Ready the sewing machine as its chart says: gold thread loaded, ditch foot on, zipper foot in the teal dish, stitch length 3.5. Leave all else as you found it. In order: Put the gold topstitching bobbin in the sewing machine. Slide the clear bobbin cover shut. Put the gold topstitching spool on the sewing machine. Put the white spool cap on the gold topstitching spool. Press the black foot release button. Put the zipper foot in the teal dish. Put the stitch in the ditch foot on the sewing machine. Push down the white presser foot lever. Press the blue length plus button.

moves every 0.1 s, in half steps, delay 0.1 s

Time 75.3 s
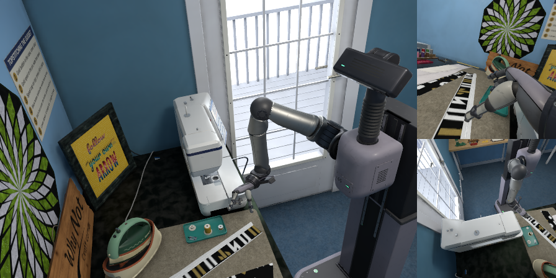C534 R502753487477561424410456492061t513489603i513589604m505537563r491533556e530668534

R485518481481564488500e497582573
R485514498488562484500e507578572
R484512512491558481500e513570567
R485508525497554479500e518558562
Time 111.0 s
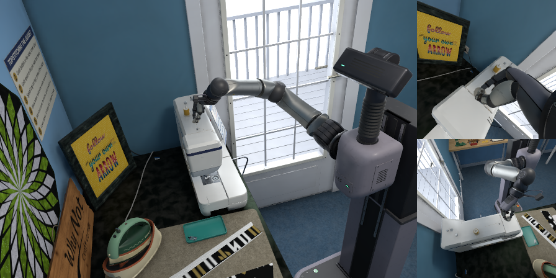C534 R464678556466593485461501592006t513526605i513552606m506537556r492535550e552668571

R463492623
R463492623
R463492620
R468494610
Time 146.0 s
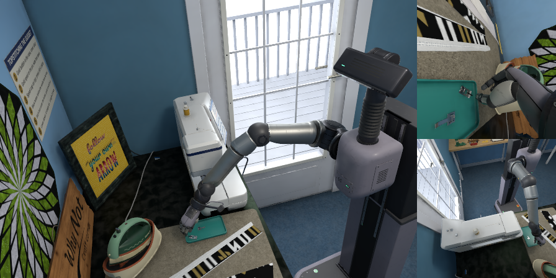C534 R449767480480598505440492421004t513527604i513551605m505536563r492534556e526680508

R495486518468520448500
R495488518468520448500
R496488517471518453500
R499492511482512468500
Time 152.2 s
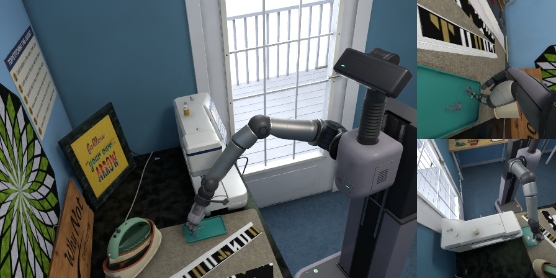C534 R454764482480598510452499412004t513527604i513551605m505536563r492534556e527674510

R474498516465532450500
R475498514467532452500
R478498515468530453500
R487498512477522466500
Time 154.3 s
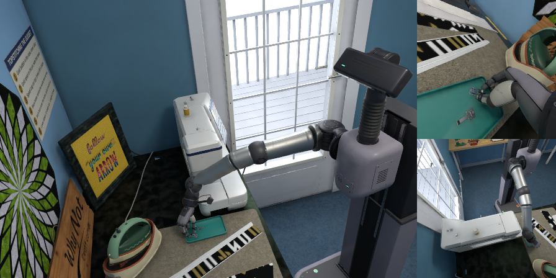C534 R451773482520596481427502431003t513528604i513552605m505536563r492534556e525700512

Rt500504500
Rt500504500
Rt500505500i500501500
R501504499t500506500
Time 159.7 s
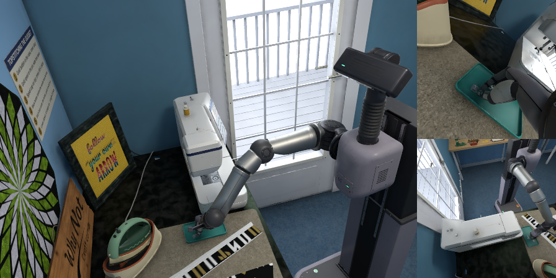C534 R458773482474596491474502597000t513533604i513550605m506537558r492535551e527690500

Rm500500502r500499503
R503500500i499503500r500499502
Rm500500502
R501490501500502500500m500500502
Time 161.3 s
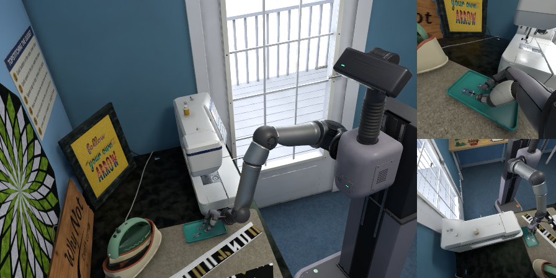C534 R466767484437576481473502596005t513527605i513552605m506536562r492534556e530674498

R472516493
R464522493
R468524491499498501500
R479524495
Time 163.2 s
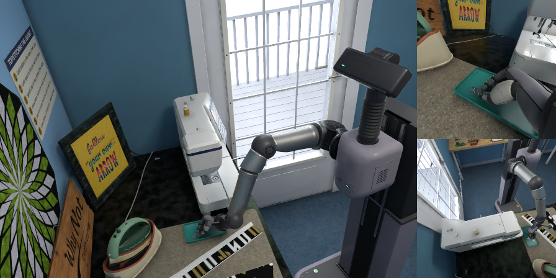C534 R459772482437575480472502596000t514534603i514549605m506536559r492534553e529681498

R501474499t500503499i500497499m500500497r500500498
Rr500500498
Rm500500498r500501498
Rm500501498
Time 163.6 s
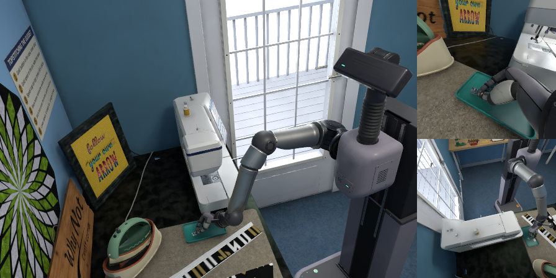C534 R459769482437575480472502596000t513534603i513549605m506536556r492534550e529679498

hold
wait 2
R507468502500502500500
R514436506500504500500
R527410524
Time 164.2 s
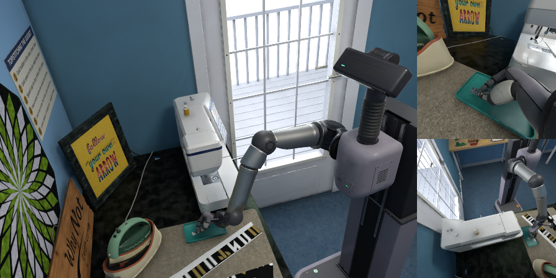C534 R459766482437575481473502596000t513534603i513549605m506538555r492535549e529675499

R542406543500504500500
R555420569500506500500r500501499
R564442585501510499500t501505498i501495498
R569468599501510499500t501506498i501494498m500500499r500501498
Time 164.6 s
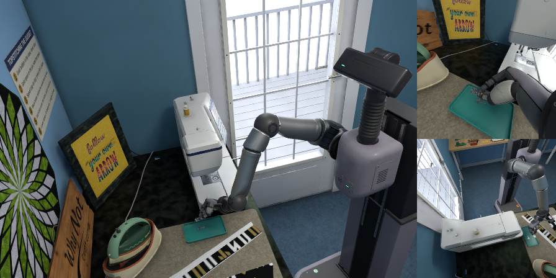C534 R466752491436575482476502597000t513534603i513549605m506538555r492536549e534659507

R570486604501512499500t501508497i501493497e523452546
R572496608500512500500t501509497i501491497m500500498
R567500609500512500500t501508497i501493497
R559504614500510500500t501507498i501494498
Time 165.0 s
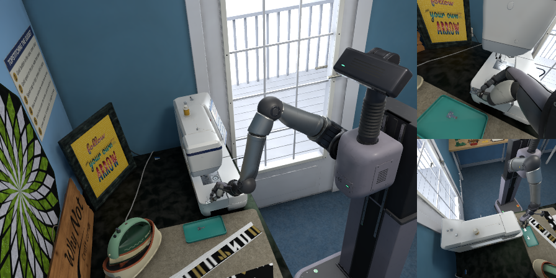C534 R478749510436575487482502598000t513534604i513548605m506538553r492536547e538651516

R546506618500508500500t501505498i501496498
R530510619t500503499i500498499m500500501
R516510618r500500501
R506512608
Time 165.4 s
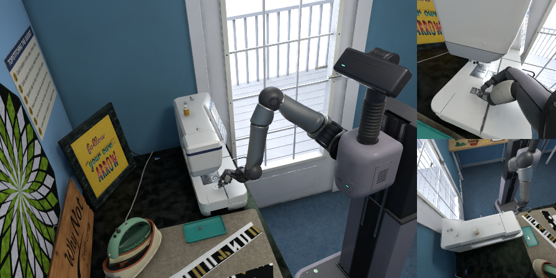C534 R485750531435575489486503599000t513534603i513549604m506538553r492536547e539650529

R500512595m500500501
R491514573r500499501
R483512553
R486508532
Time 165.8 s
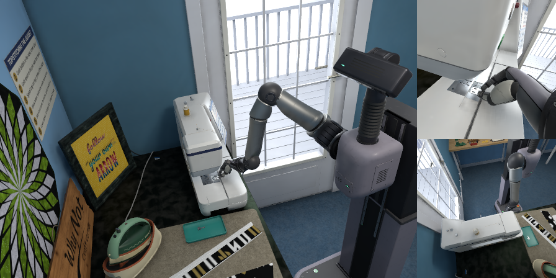C534 R484753547435575489486503599000t513534603i513549604m506537554r492536548e540652537

hold
hold
hold
hold
R487500495
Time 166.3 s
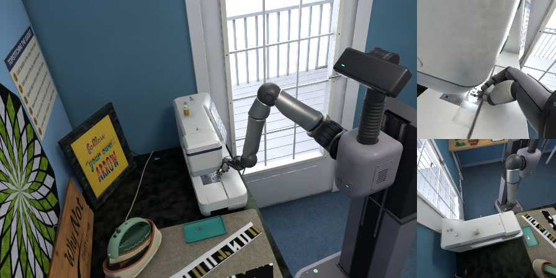C534 R482754550435575489486502599000t513534603i513549604m506537554r492535549e539653538

R476500492
R466500490
R464500490
R468504491
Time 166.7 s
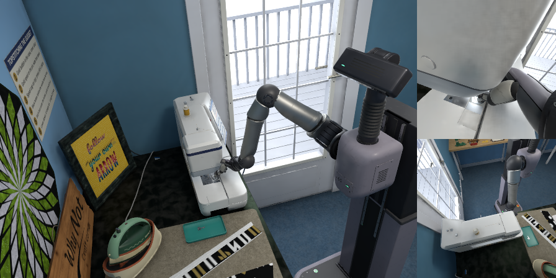C534 R478754549435575489486502599000t513534603i513549604m506537554r492535549e538654536

R475506493
hold
Ri500497499
R497502497t501505499i501495499r500501499
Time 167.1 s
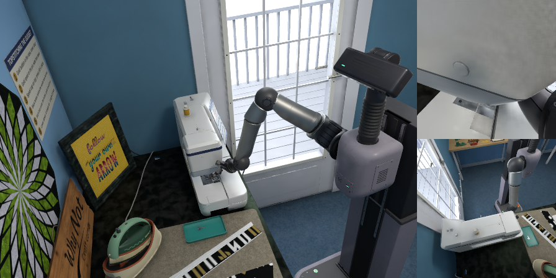C534 R474755548435575490486502599000t513534603i513549604m506537554r492535549e536655535

Rt501506498i501494498m500500499
Rt501508497i501492497
R501500499t501509496i501491497r500500499
hold
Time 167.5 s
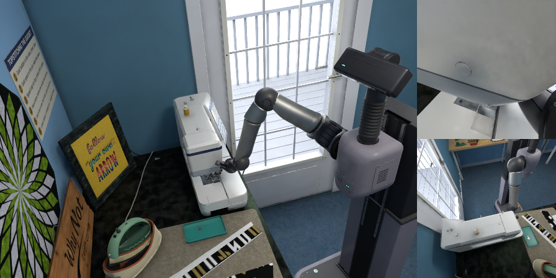C534 R474755548435575490486502599000t513534604i513549604m506537553r492536548e536656535

hold
hold
R501498499
hold
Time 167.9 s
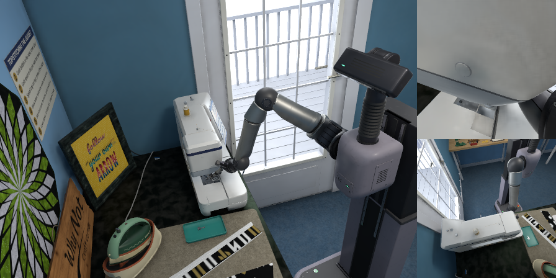C534 R474755548435575489486502599000t513534603i513549604m506537553r492536547e536655535

hold
hold
hold
R500500497t501507497i501493497
Rt500500499i500499499m500498503r500499504
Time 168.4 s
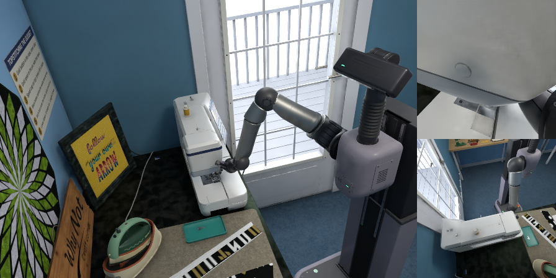C534 R474755548435575489486502599000t513534603i513549604m506537553r492536547e536655535

R500502497t500492501i500505501m499499506r500498507
Rt500490501i499507501m499500508r500500506
Rt500489502i499508502r500499505
Rt500494501i499507501m500501504
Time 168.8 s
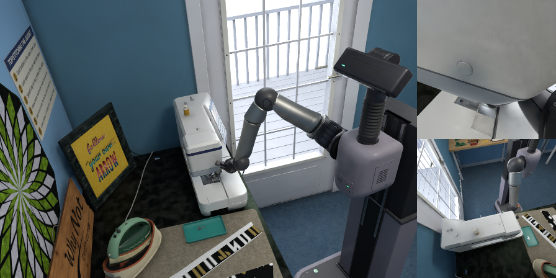C534 R474755547435575489486502599007t513525604i513553605m505536561r492535554e536656535

Rm500500502
Rt499499500
R500500500i499504501
hold
Ri498504501
R500498500
R507494505501492501500t500501500
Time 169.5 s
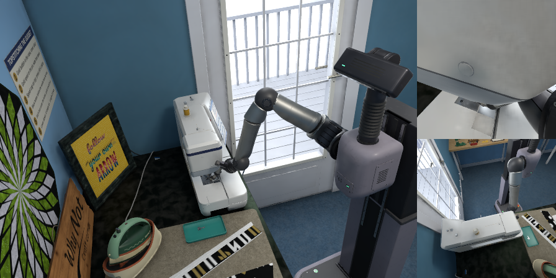C534 R474754547435575489486502599011t512523605i513556606m505537563r492534556e536655535

R514486512501480501500i499503500
R523480519501464501500
R529482523501452504500i500498499
R531486525500446506500
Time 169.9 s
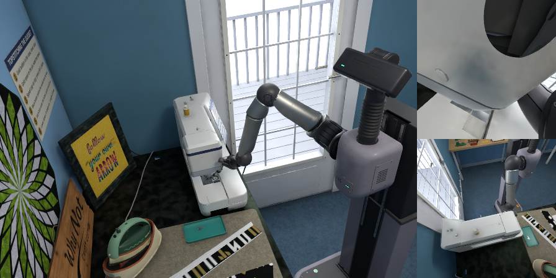C534 R476752550437575479469501595011t513523605i512558606m505537563r492534556e541653543

R530492524500444506500i500498500
R523494517500454503500
R515498508i500499500
hold
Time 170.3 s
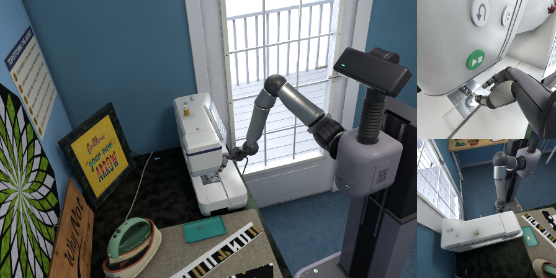C534 R481751553444573462444500583010t513523605i512556606m505536563r492534556e550653558

hold
hold
R503496503498500504500t500501500i500499500
R519488521488500519500t500505500i501495500e527512538
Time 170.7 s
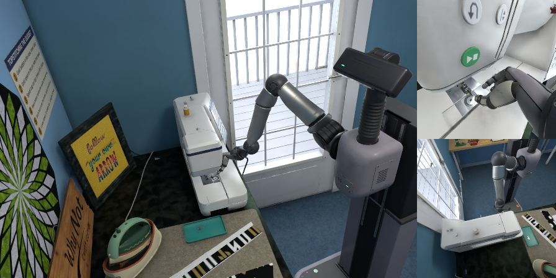C534 R481751553444573461443500582010t513524605i512555605m505536563r492534556e550654559

R535480538476500536500e543522561
R543472547468498548500t500505500i501495500e544530563
R539470546462496554500t500505500i500495500e529536552
R528472539461494555500t500505500i500495500e510542537
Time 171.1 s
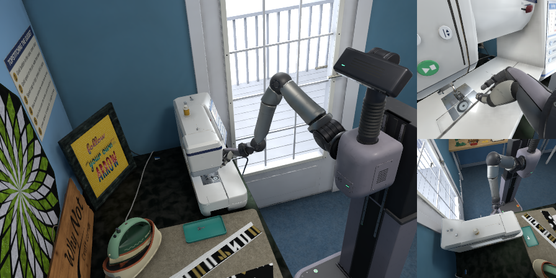C534 R487746561429550451443499582001t513529605i514550606m505536563r492534556e557658568

R518474532461494555500t500505500i500495500e494550529
R510474529461494555500t500505500i501494500e488558525
R505474526461492552500t500502499i500497499e484564520
R499474525462488551500t500505498i501494498m500500498r500500498e484562518
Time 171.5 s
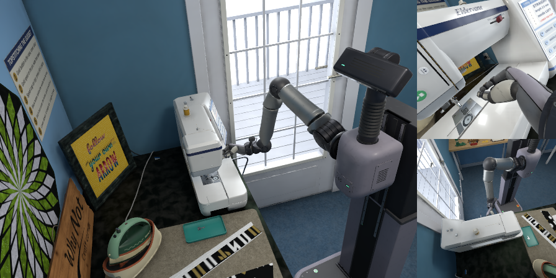C534 R488740566421512440440500580000t513534605i514544606m505536563r492534556e555667573

R493474522467482544500t500505498m500500497e492558518
R479470519476466530500r500500497e495542513
R467468514487450515500m500500497
R456468508496442504500r500501498
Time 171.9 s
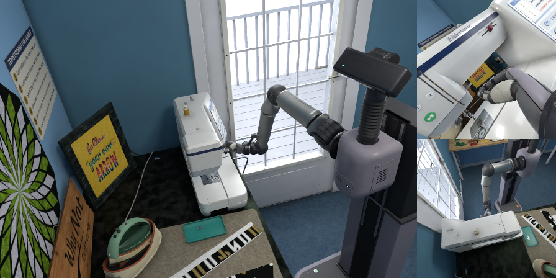C534 R486735569434485427426499567000t512535604i514544605m505537559r492534553e553674575

R450470502500442500500m500500498
R451474494503452497500r500501499
R454480488504464496500
R469486487506480497500
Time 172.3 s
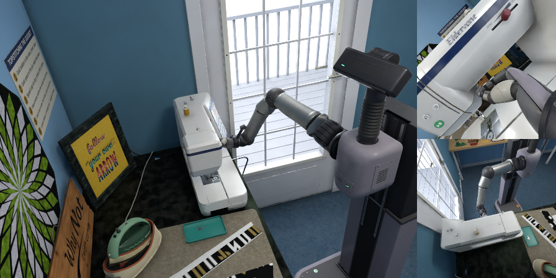C534 R478730568459486410409500541000t512535604i514544605m505537558r492535551e552678574

R485492492i501496499
hold
hold
hold
R491498490500500500500
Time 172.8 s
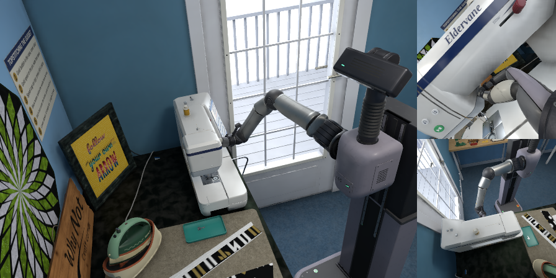C534 R476730567463488408407500538000t512535604i514544606m505537558r492535551e551679574

R481500482
R478506482t500504499
R481514485
R488524490i500497499
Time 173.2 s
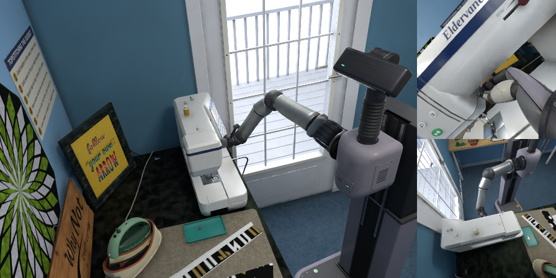C534 R473730565463488408407499538000t512534604i514543605m505537558r492535551e550681574

R493528495
hold
R499508499i501496499
Rt501505499
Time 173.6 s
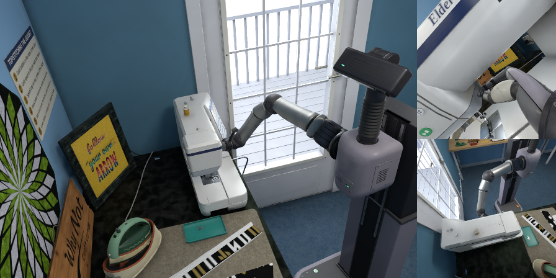C534 R472734565463488408407500538000t512535604i514544606m505537558r492535551e550684575

hold
Ri501495498
R504498502500502500500i500495498
R520500522504514496500t500506498
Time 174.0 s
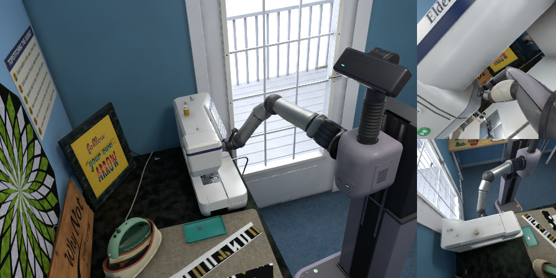C534 R472735565462488408407500538000t512535605i515543605m505537558r492535551e550684575

R538500547512530492500
R552498569517544489500t501506498
R560498583519550488500t501505498
R567500594518548487500
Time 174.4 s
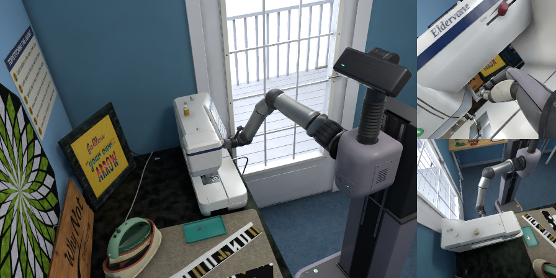C534 R478735575443498418418501557000t512535604i514544606m505537558r492535551e552675574

R569500599516542488500
R571500601513538488500t501504498
R572500602512534489500i501495499
R569500605510532488500
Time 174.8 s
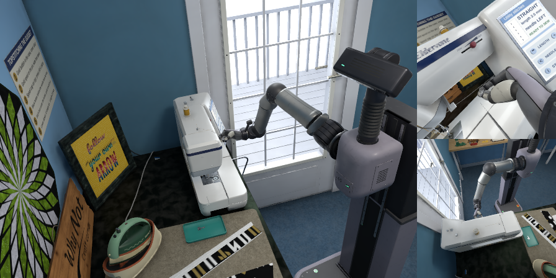C534 R490736594425510434434500575000t512535604i514544606m505537558r492535551e553670572

R562500609510530488500i501496499
R544500614509528489500e513512515
R527498619506528492500e516522521
R510496621505526493500e517532525
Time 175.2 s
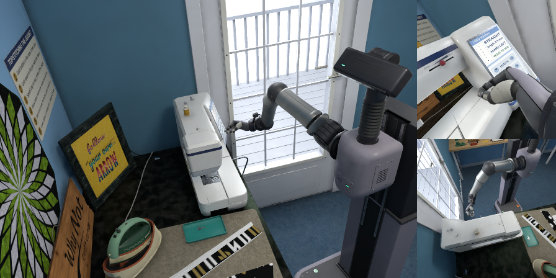C534 R498736615416518449448500585000t512535604i514543606m505537558r492535551e555671574

R499496617505524493500
R494496606503520494500
R493496593503518494500
R494496576502516496500
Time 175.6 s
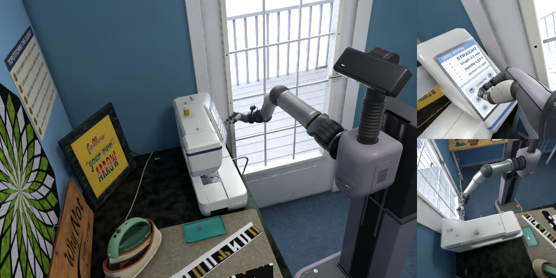C534 R497736634411522460459500591000t512535604i514543606m505537558r492535551e557678578

R496496558502514496500t501504499
R496496534i501497499
hold
R500498503
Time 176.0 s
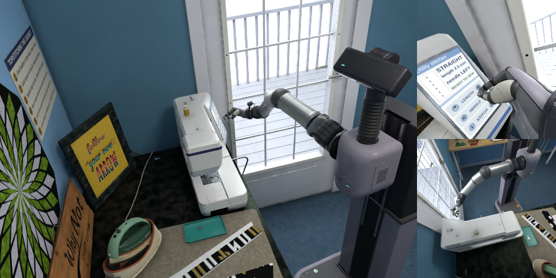C534 R496736643410524465464500593000t512534604i515542605m505537558r492535551e558681580

Rt500504498
hold
R497500497
R484502501i500499499
R472504502
R470504503
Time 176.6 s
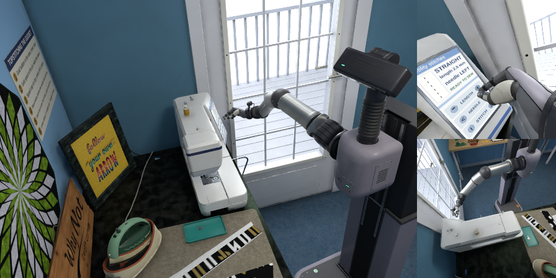C534 R495736643409524465464500593000t512533604i515542605m505537558r492535551e559683580

R477504502
R484502501t500504498
R489502499
R493500498
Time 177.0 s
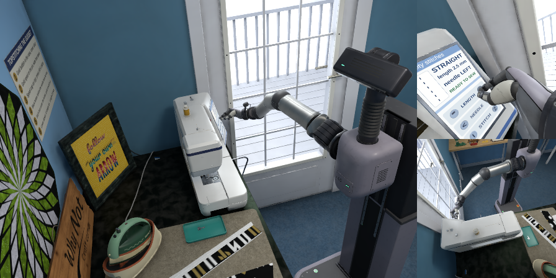C534 R491737644409524465464500593000t512532604i515541605m505537558r492535551e559685581

Ri500501500
R506496495i500502500
R513494494
R509496495
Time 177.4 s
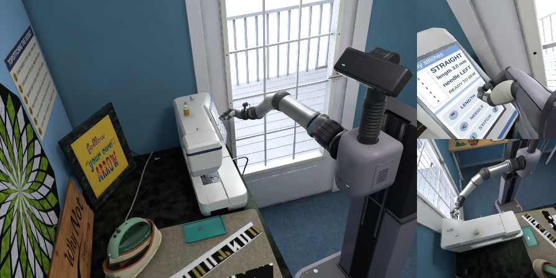C534 R491737644409524465464500593000t512532604i515540605m505537558r492535551e559684581

R499498499
R492500500t500504499
R489502499
hold
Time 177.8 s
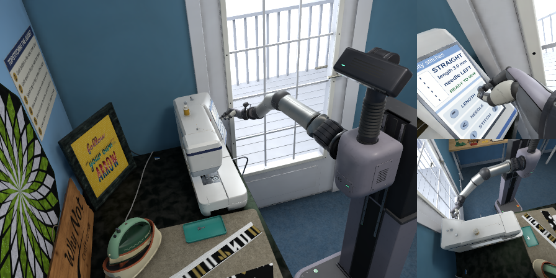C534 R491737644409524465464500593000t512532604i515540605m505537558r492535551e559685581

Ri500502500
R506496495
R514494495i500503500
R514494495
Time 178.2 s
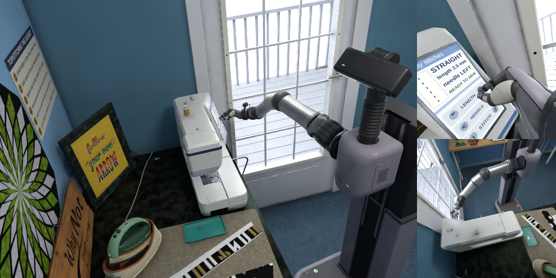C534 R491737644409524465464500593000t512532604i516540605m505537558r492535551e559684581

Ri500502500
hold
hold
R522492494502500496500t500503499
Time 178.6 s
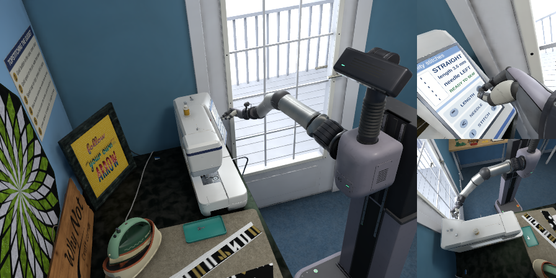C534 R492737643409524465464500593000t512532604i516541605m505537558r492535551e559684580

R546486491505500490500t500495500i499509502m500500501r500500501
R567480487506500486500t500481501i499523503m500500503r500499503
R574476486506500483500t500472500i498531502m500500505r500499504
R573478488506500483500i498527500
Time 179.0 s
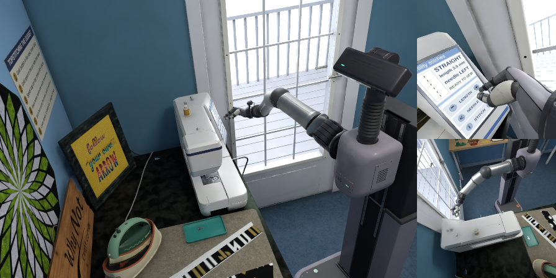C534 R500735642411530466464500593010t511522604i515552608m505536559r492534553e556677577

R566480489506500486500t501487499i499520498
R553484490505500487500i499511498
R541488492i499507498
R524492494502498493500t500501500i499504498
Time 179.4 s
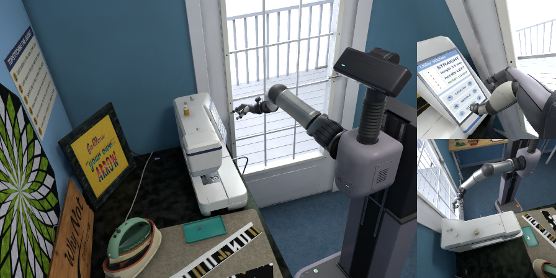C534 R511732641414539468465500594037t512505604i513573608m505537563r492534555e554672574

R513496496i500503498
R503498497501500499500i500503498
R500498497
Ri500498499
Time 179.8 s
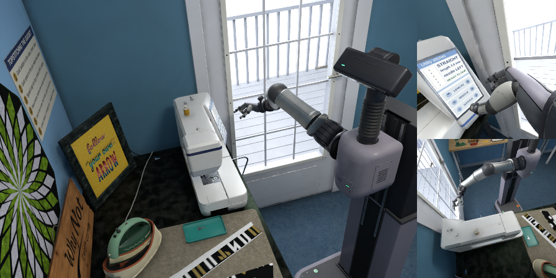C534 R514732641415541467464500593038t512505604i513575606m505537563r492534555e554672574

Rt500501501
hold
hold
hold
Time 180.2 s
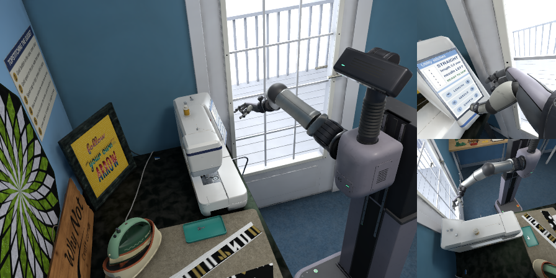C534 R514732640415541468464500593036t512506605i513573606m505537563r492534555e554672574

hold
hold
hold
hold
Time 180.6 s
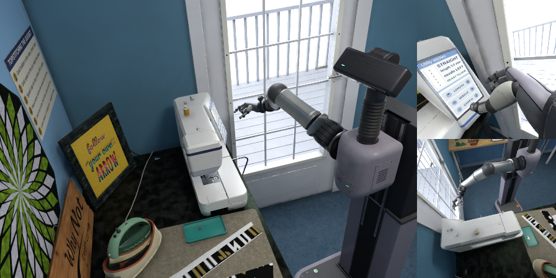C534 R514732640415541468464500593036t512506605i513572606m505537563r492534555e554672574

done
